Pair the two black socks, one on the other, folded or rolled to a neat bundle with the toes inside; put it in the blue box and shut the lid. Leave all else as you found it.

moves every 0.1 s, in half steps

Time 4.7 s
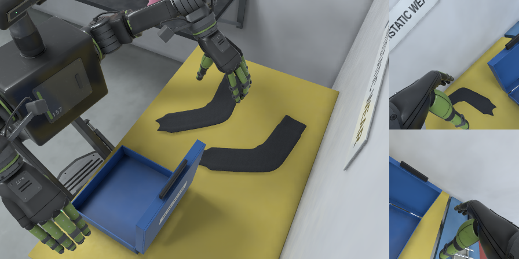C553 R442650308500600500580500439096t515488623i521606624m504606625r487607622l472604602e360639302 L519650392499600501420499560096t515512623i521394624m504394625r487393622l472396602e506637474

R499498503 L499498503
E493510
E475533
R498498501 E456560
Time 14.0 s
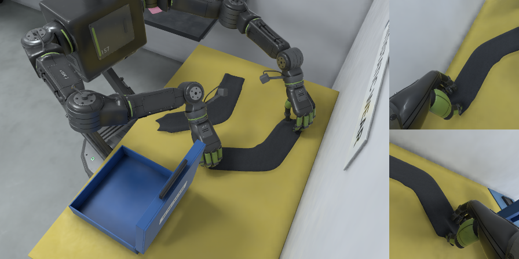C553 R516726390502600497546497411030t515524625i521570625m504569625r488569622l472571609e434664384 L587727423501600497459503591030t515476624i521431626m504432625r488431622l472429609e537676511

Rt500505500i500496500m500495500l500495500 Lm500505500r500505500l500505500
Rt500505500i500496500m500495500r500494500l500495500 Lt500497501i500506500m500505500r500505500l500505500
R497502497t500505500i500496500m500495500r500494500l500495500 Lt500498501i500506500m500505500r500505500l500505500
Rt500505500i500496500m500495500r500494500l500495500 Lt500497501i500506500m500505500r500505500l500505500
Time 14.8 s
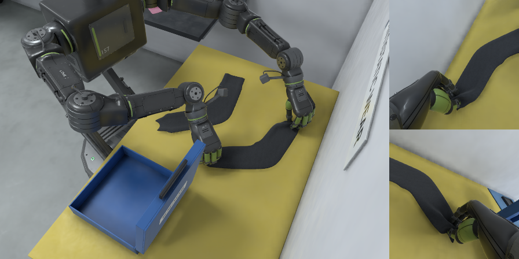C553 R516726390502600497546496411007t515535625i521559625m504556626r488554622l472558609e434664384 L587727423501600497459503591006t515465625i521445626m504444625r488444622l472442609e537676511

Rt500506500i500495500m500494500r500494500l500494500 Lt500494500i500507499m500505500r500506500l500506500
Rt500506500i500495500m500494500r500494500l501494500 Lt500494500i500507499m500505500r500506500l501506500
Rt500506500i500495500m500494500l501494500 Lt500493499i500506498m500506499r500506500l501506500
Rt500508499i500494500m500495499 Lt501496499m500506499r500505500
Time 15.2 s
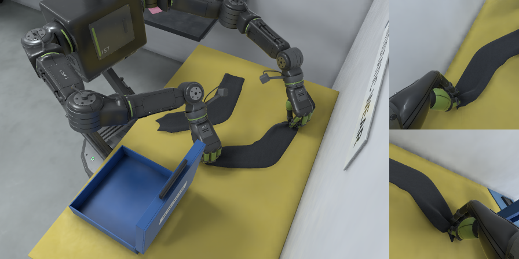C553 R516726390502600497546496411000t515538626i521555626m504551627r487548622l473551610e434663384 L587726423501600497459503591000t514464626i522449626m504448626r487451622l473449610e537676511

R499498499t500505499i500493499 L497498500t501490497i499505498m500503498
R499486499t500503498i500492498m500497498 L497486500t503475491i498512495m501506496
R499470501t502517495i499491497m501493497 L496468499t505461482i497519491m501510494
R500452503t503532487i498485493m501490495 L493450499t506456477i497522489m501512494
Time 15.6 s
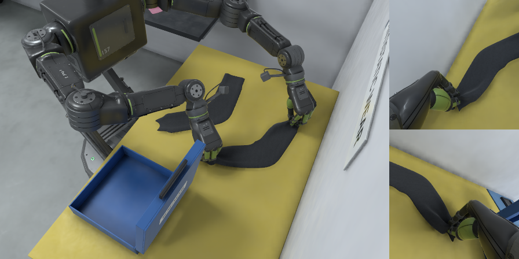C553 R517722390502600497546496411000t515538626i521552626m504550627r487547622l473549609e434662384 L587722423501600497458503591000t514463626i521450626m504449626r488453622l473451609e537675511

R500452503t505544478i497479489m501487493 L492450500
R500472503t505543477 L493470501
Ri498477489m501486492
hold
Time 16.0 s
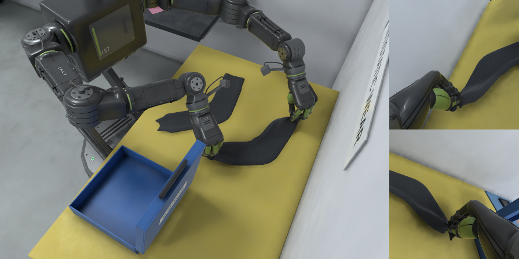C553 R517717390502600497546496411000t516540626i522553626m505551627r487547622l473549609e434659384 L586718423501600497458503591000t513461625i522450626m504448626r488453622l473451609e538672512

Rt504541477
hold
hold
L497496500
hold
L496496499
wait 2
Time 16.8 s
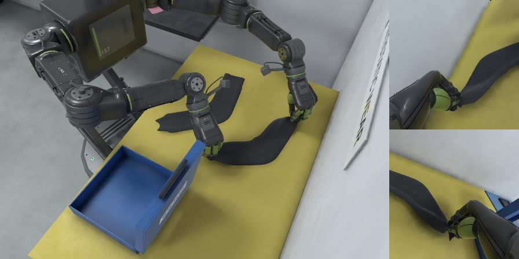C553 R517717390502600497546496411000t516541626i522554626m505550627r487547622l473549609e434659384 L586718423501600497458503591000t513460625i522450626m504448626r488453622l473451609e538672512

R483468511 L477468523
R470442524500498500500 L456442544
R463440531500496500500 L448440558499496499500e511474579
R462460535500492500500 L444458559500492500500e506476576
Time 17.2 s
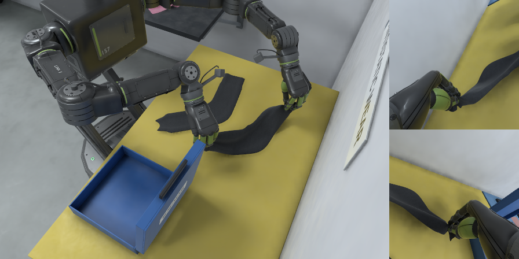C553 R512708394502600496547496412000t516541625i522554626m505550627r487547622l473549609e431654383 L579709430502600497458504590000t513460625i522450626m504448626r488453622l473451609e540669525

R460480534501488501500 L442478561501488501500
R459494533501486501500 L438494562501486501500
R459496533500484500500 L436496564500484500500
R458498537500484500500 L436498567501484501500
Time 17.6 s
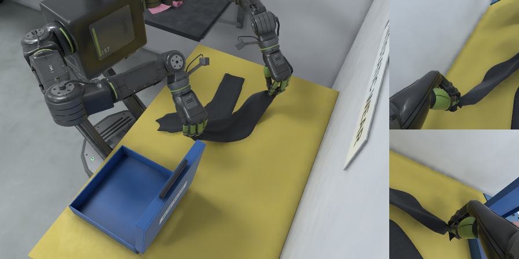C553 R504706402502600497556496417000t516541625i522554626m505550627r487547622l473549609e426652380 L566706444503600497449504586000t513460625i522450626m504448626r488453622l473451609e539667542

R458498537500484500500 L436498567500484503500
R459500535501484501500 L438498565500482503500
R459500535501484501500 L438498565501482501500
R460500534500484500500 L442500561501484501500
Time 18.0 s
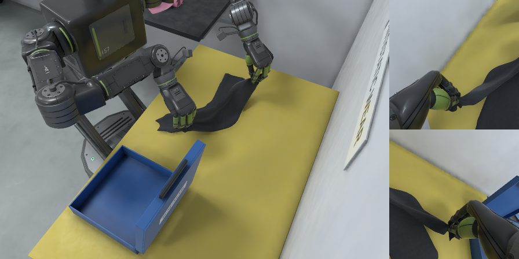C553 R496706410502600497566496425000t516541625i522554626m505550627r487547622l473549609e422651378 L553706459502600497438504578000t512460625i522450626m504448626r488453622l473451609e536667556

R475498520500490500500 L462500538e487492533
hold
R499500499
hold
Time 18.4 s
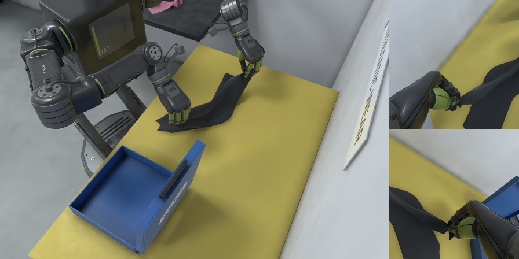C553 R493706413503600497569496428000t516541625i522554626m505550627r488547622l473549609e421651378 L549706463502600497435503576000t512460625i522450626m504448626r488453622l473451609e534666560

hold
hold
hold
hold
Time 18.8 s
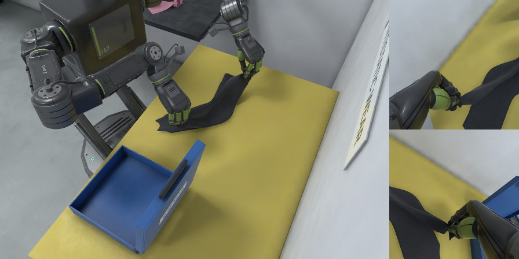C553 R493706413502600497569496428000t516541625i522554626m505550627r488547622l473549609e421651378 L549706463502600497435503576000t512460625i522450626m504448626r488453622l473451609e534666560

hold
R479516518 L482514521
R462534538 L466532542
R455540545 L460540551
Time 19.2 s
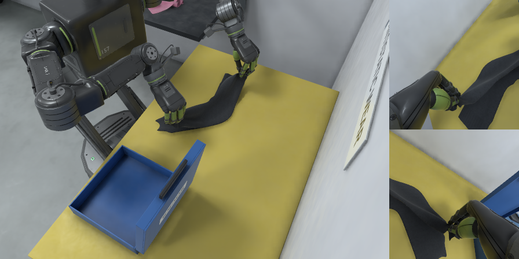C553 R488711418503600498569496428000t516541625i522554626m505550627r488547622l473549609e422652378 L545711469502600497435503576000t512460625i522450626m504448626r488453622l473451609e532667565

R459540541 L463540545
R470542527 L475542531
R482542516 L486542517
R489544506 L492542508
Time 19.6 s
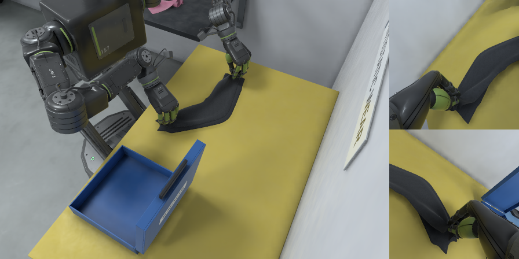C553 R482720424503600498569496428000t516541625i522554626m505550627r488547622l473549609e425658379 L540720476502600497435503576000t512460625i522450626m504448626r488453622l473451609e527669573

R492540503t504540478i497477489 L494540506t508461479i496522489
R493524501t503528486i498486493m500494495r499505500l498505501 L497524506t506473487i497513494m500505496r499494500l498495501
R496508501t500503496i499503498m499511500r500513500l498515501 L497508503t504497497i499495500m500492499r500487500l498485501
Rt499485499i499514499m500516499r500520500l499521500 Lt503515500i500487499m500483499r499479500l499479500
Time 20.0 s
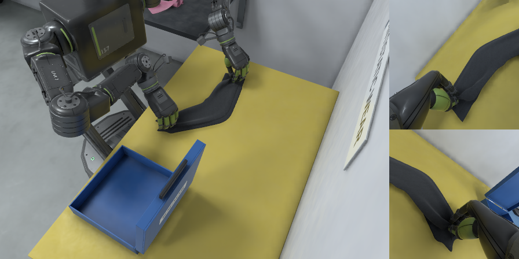C553 R482725425502600498569497428000t515542624i522556625m504555626r487555622l471558610e426661379 L540725477502600497435503576000t512459623i520446626m504444625r487445622l471442610e527670573

Rt499481499i499516499r500515500l500516500 Lt505518500i502482500m501484499r500485500l500484500
Rt500479501i499515500m500514499r501509499l501507499 Lt503521501i501481499m500488500r501491499l501493499
Rt500491500i500506500m500507499r500506500l501504499 Lt500509500i500490500m500496500r501495500l501496499
R497498500t500498500i500501500m500504500r500504500l501503499 Lt499502500i500498500l501497499
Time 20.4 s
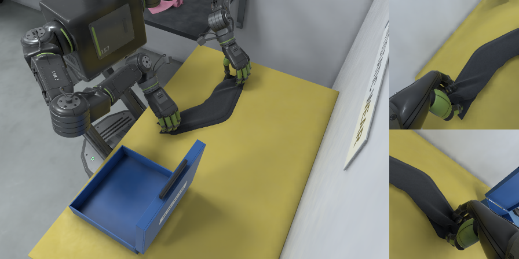C553 R482725425502600498569497428034t515522624i521571625m504570625r488569622l472570609e426661379 L540725477502600497435503576034t515478624i521428625m504430625r488431622l472430609e527670573

Ri500498500 Lt499498500
Lr500499500
L500498500
hold
hold
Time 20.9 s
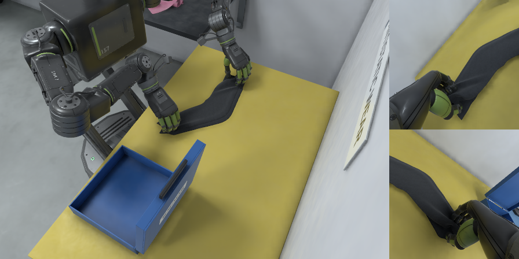C553 R482725425502600498569497428032t515523624i521570625m504570625r487571622l472572609e426661379 L540725477502600497435503576032t515477624i521430625m504430625r488430622l472428609e527670573

hold
R497492500t500495500i500505500m500505500r500505500l500505500 L497490500t500506500i500494500m500494500r500494500l500494500
R497482500 L497480500
R497460500500498500500 L497460500
R497444500500494500500 L496444499501504499500
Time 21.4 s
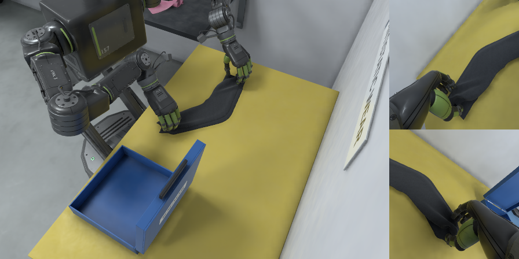C553 R482721425502600498570497428041t515519624i521574625m504575625r487575622l472577609e425659379 L540721477502600497435503576042t515482624i521425625m504424625r488424622l472422609e527669574

R499456501500484500500 L494454494500516497500
R499476501500474500500 L494474492499526499500
R500490500500470500500 L494488489500532500500
R501494501500466500500 L496492487500534500500
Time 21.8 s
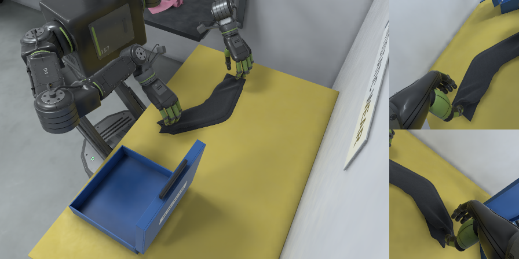C553 R482714425503600498581496441042t515518624i521575625m504575625r487575622l472577609e420655376 L539715475502600497449503586043t515482624i521424625m504424625r488424622l472422609e526668574

R500496500500466500500 L496494487500536500500
R500494500500466500500 L493494487500536500500
R499494501501466499500 L493494487500534500500
R500496503501466499500 L494494489500534500500
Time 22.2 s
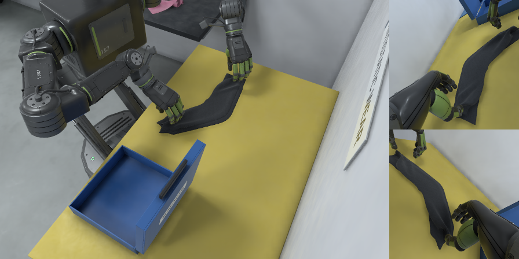C553 R482714425503600498593496464042t515518624i521575625m504575625r487575622l472577609e412655373 L538714472501600497474503596043t515482624i521424625m504424625r488424622l472422609e527668573

R500496503500466500500 L494494489500534500500
R499496501501466501500 L493496490500534500500
R500494500503466500500 L493496490500536500500e511494486
R500494500501466499500 L493494487500536500500
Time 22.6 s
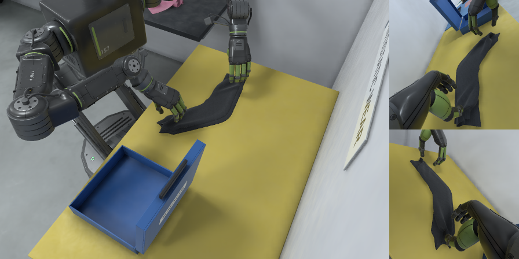C553 R483713426503600500599497489042t515518624i521575625m504575625r487575622l472577609e406655372 L537714470499600497500503600043t515482624i521424625m504424625r488424622l472422609e529667570

R499494501500466500500e480494497 L493492487500534497500
R499496501500466500500 L493494490501534499500
R501494501500466500500 L494494489500534500500
R500494503500468500500 L494496489500532500500
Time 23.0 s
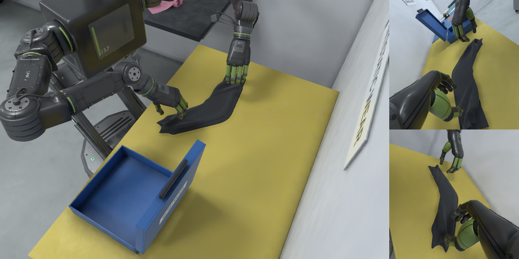C553 R483712426503600500599497515042t515518624i521575625m504575625r487575622l472577609e402654371 L536712467499600497526504596043t515482624i521424625m504424625r488424622l472422609e532668565

R500496500501482499500 L494496494500520500500
R497498500501494499500
hold
hold
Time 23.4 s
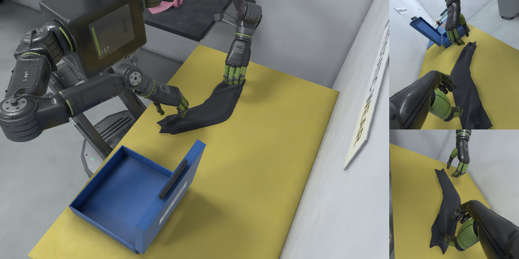C553 R484712426504600501597496524042t515518624i521575625m504575625r487575622l472577609e401654371 L536712467498600497535504594043t515482624i521424625m504424625r488424622l472422609e532668563

hold
hold
L500500500
hold
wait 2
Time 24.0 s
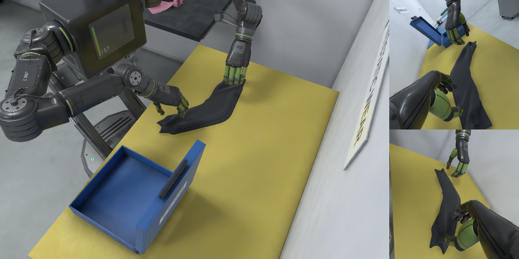C553 R484712426504600501597496524042t515518624i521575625m504575625r487575622l472577609e401654371 L536712467498600497534504594043t515482624i521424625m504424625r488424622l472422609e532668563

R501534496500498500500 L499534499
R504568490500496500500e506534497 L500568497500496500500
R506568492 L500566497
R501544496 L499544499
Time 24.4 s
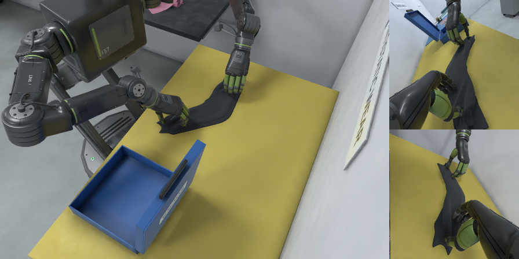C553 R485723425503600501597497526042t515518624i521575625m504575625r487575622l472577609e402660370 L536724466498600497533503594043t515482624i521424625m504424625r488424622l472422609e532672563

R497520500 L497520500
hold
R497504500
Rt501500501 L499504501
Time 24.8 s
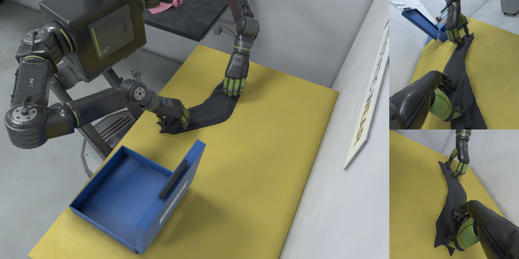C553 R485725425504600501597496526042t514519624i521575625m504575625r487575622l472577609e402661370 L536726466499600497533504594043t514482624i521424625m504424625r488424622l472422609e532672563

Rt501504501i500496501m500495500r500495500l500495500 Lt501495500i500505500m500504500r500505500l500506500
Ri500496500
R500504500t501505500i500495500m500495500r500495500l500495500 L499504499500500500500i500505500m500504500r500505500
R503504500t500506500i500494500m500495500r500495500l500495500 L497504497t501496500i500505500m500504500r500505500l500505500
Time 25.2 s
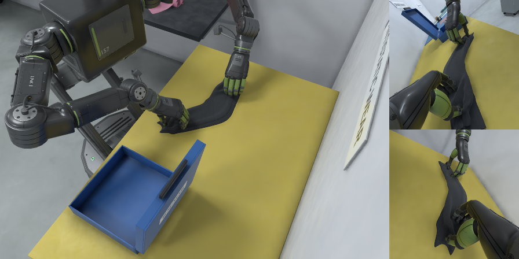C553 R485725425504600501597496526035t515521625i521571625m504570625r487570622l472572609e403661370 L536726466499600497533503594036t515479624i521429625m504428625r488429622l472427609e533672563

R503504500m500495500r500495500l500495500 L497504494i500505500m500504500r500505500l500505500
R503504500t500505500i500495500m500495500r500494500l500495500 L496504493t500496500i500505500m500504500r500505500l500505500
R504504501t500506500i500493500m500495500r500494500l500495500 Li500506500m500504500r500506500l500505500
R504504501i500493500m500495500r500494500l500495500 L496504496t500496501i500506500m500504501r500506500l501505500
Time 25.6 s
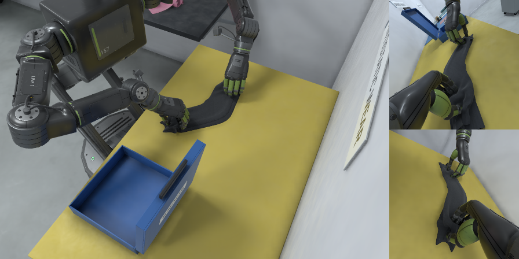C553 R486725425504600501597496526023t514526625i521565626m504564625r487563622l472566609e404661371 L536726465499600497533503594028t514477624i521435626m504433625r488436622l472434609e533673562

R504504501t501506500i500493500m500495500r500494500l501495500 L497504494t501496500i500506499m500504500r500506500l501505500
Rt501506500i500492500m500495500r500494500l501495500 L497504494t501501500i500507499m500505500r500506500l500505500
R503504500t501506500i500492500m500495500r500494500l500495500 L494504494i500506500m500505500r500506500l500505500
R503504500t500507500i500491499m500494500r500494500l500495500 L494504494m500505500r500506500l500505500
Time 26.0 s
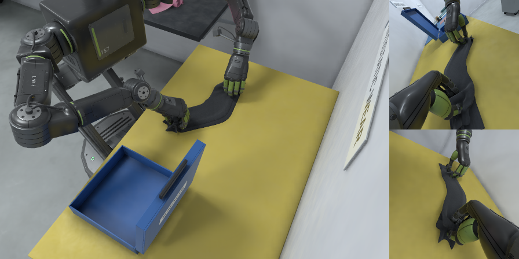C553 R488725425504600501597496526012t515531625i521557627m504559626r487556622l472559609e405661371 L535726464499600497533503594023t514478624i521442625m504439625r488443622l472440609e533673561

R501506501t500507499i500490498m500494499r500494500l500495500 L496504496i500505500m500505500r500506500l500505500
R501506501t500508499i500491498m500494499r500494500l500495500 L496504496i500506500m500505500r500506500l500505500
R503504500t500504499i500493498m500494499r500494499l500495500 L496504496i500506500m500505500r500506500l500505500
R503504500i500494498m500495500l500495500 L496504496i500506499m500505500r500506499l500505500
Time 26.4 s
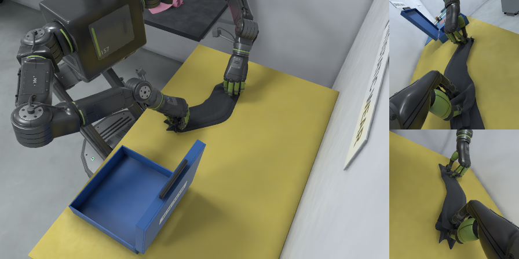C553 R488725426504600501597496526006t514531626i521551626m504553626r487549622l472553609e406661371 L535726462499600497533503594018t514479624i521448626m504444626r488450622l472446609e534673560

Rm500495500l500495500 L497504497i500506499m500505500l500505500
R500506500i500499500m500494500 Lm500505500
R500502500t501513497i499496499m500497499 L497502500499500501500m500506500
R500486500t503528490i498488495m500494496 L499492501490500504500m500506499
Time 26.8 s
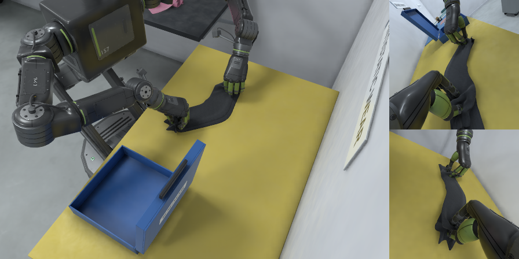C553 R489725426503600501597497526004t514532625i521550626m504551627r487548621l472549609e407661371 L535725462498600496533505594014t514480624i521452625m504450626r488453621l472450609e534673560

R503466500t505540482i497480491m501490494 L500480503480500506500t502480497i499506498m500504498
R513442504t506542479i497478489m501489493 L499464501484500504500t503466491i498513494m501506496e492490520
R520432508 L494456497t504458483i497519490m501509494e499484507
R513456507i497478489m501488494 L496470496i497520489m501510494
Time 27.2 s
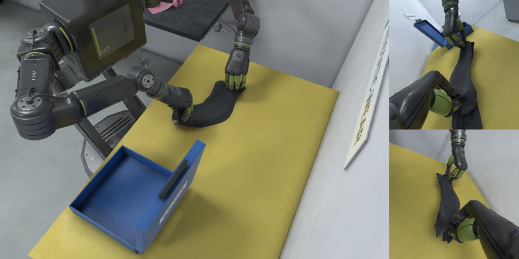C553 R492713427504600501597496525000t515536625i522551626m503550625r487548621l472549609e408655372 L535718462496599487532514594002t516469624i521453625m505452625r488453621l472451609e532671563

R503484503 L496490499t504463483m500512494
hold
Ri497476488 Lt504463483
hold
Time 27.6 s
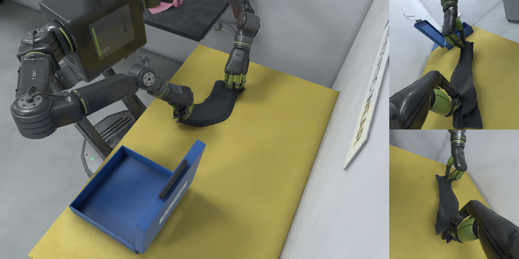C553 R493713427504600501597496525000t515536625i522551626m506551626r487548621l472549609e409654373 L535718461495599487532514594001t516468624i521452625m506452626r488453621l472451609e533671563

hold
hold
R499500499t505540479
hold
hold
Rm499488493
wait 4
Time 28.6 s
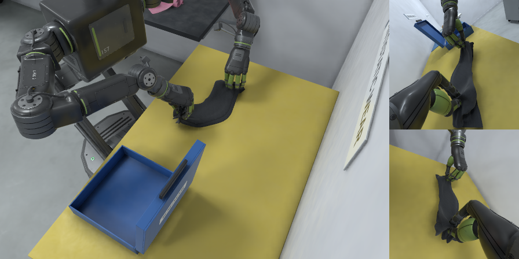C553 R493713427504600501597496525000t515536625i522551626m507551626r487548621l472549609e409654373 L535718461495599487532513594001t516468624i521452625m506452626r488453621l472451609e532671563

hold
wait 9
R523486511497498511500
R550476524494496520500
R565482531493496521500 L500498500
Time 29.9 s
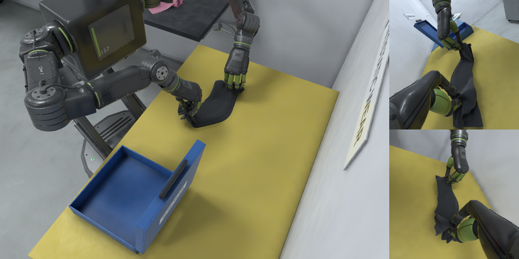C553 R500710430494600498596506527000t515536625i522551626m507551626r487547621l472549609e417651376 L535718461496599487532513594001t516468624i521452625m506452626r488453621l472451609e532671563

R565496525494498517500
R555512518496500513500
R544526515497502511500
R538534513496500510500e554514537
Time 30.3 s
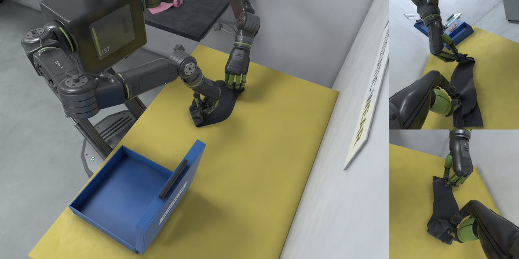C553 R512714434483598496595518527000t515536625i522551626m507551626r487547621l472549609e434651385 L535718461495599487532513594001t516468624i521452625m506452626r488453621l472451609e533671563

R537538511496500507500e547514535
R534540511499500507500
R530538510499500507500t505539480i497477489
R517520506t503529487i498485493m498494496r500504501l500504500
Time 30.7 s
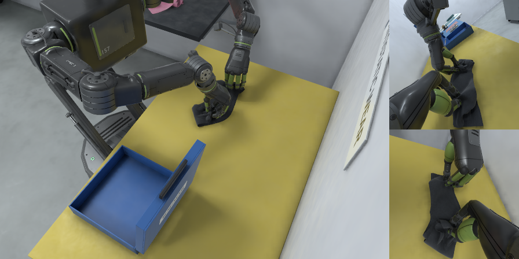C553 R519723436477597494593524527000t515536625i522551626m507551626r487548621l472549609e443655392 L535718461495599487532513594001t516468624i521452625m506452626r488453621l472451609e533671563

R501504501t501509495i499501498m498504498r500508500l499511501
R494498497499500499500t500495499i499512499m498512499r500518502l500516500
R493498496t500492500i499512499m498513500r500514501l500513500
R493500499500500500500t500490501i499512499m498512500r501509500
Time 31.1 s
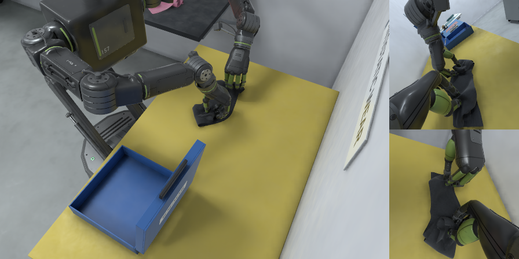C553 R518723435477597493593524527016t515532624i521562625m504563625r487564623l472565609e443656393 L535718461495599487532513594001t516468624i521452625m506452626r488453621l472451609e533671563

R493492499t500492501i500506500m499505500l501504500
R484458496t500494500i500501500m500501500r500501499
R475424492500500497500t501492500i500505501m500505501r500507500l501508500 L494492497
R450426485503500492500t500483500i500517500m500516500r500517500l499518500 L482466479510506496500
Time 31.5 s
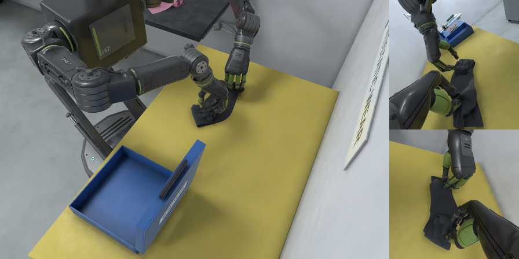C553 R515713434479597493594522527031t515523624i521568625m504569625r488568622l473571610e440651391 L534717461495599488533513594001t516468624i521452625m506452626r488453621l472451609e533671563

R428446473506500486500t500484500i500518500m500518500l500519500 L470442459520514491500
R414462462507500482500i500513500r500512500 L469444446518522490500
R407470461506500480500r500507500 L473458445514528491500
R404472463506500480500 L476468448511532494500
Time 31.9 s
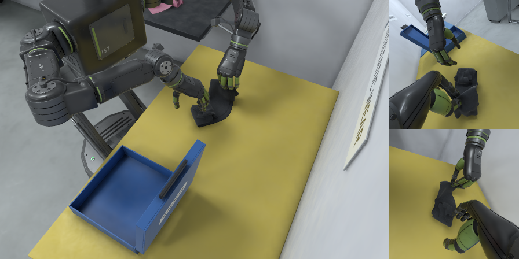C553 R496705427493600497596507527061t515509624i521585626m504584625r488584622l473587610e419648377 L528707450501600501550499587001t517468624i521452625m506452626r488453621l472451609e538667546

R405472465507500479500e371504456 L476472451508534494500
R405472465507500479500 L473476453508534494500
R404472463508500480500 L469482455507534493500m499511494
R402474462507498482500 L463494460507534493500
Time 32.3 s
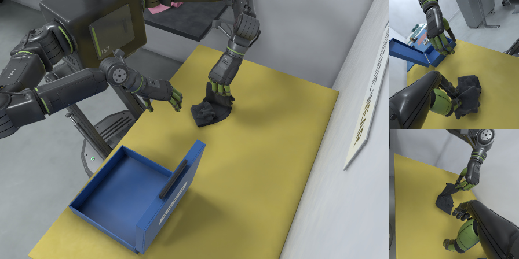C553 R476699419510599503596490527061t515509624i521585626m504585625r488585622l473587610e388650370 L523703440506600506570491570000t517467624i521452625m505453625r488453621l472451609e540665528

R411476465506498483500 L459504468507534493500
R446484480506500489500 L453512473506536492500e493490439
R482494496503500497500 L452518477506534492500t503464482
L455524480506532492500
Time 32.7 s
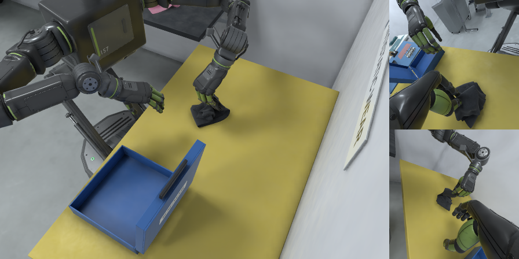C553 R466696415517598505595482527061t515509624i521585626m504585625r488585622l473587610e368655372 L513706434514599508585483549000t518467624i521452625m503454625r488453621l472451609e538663514

L456530482504530493500
L458540486504526493500
R499498501 L460548489503520494500
L463554492503518494500
